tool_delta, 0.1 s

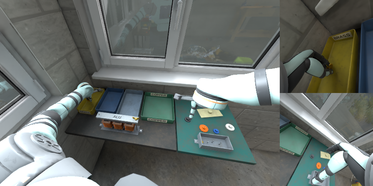R 213 380 297, 0 100 0, 49 0 87, 81, tips 13 -10 103, 18 89 104, 3 90 105. L -402 633 592, 1 100 0, 69 -1 -72, 6, tips 13 -30 105, 18 -48 105, 3 -48 105. Base. Camera 683, -2 69 72, 100 3 0

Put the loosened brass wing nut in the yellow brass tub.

R500500500 L500500525501499500494t502487495i499509496m500505498 B500500500
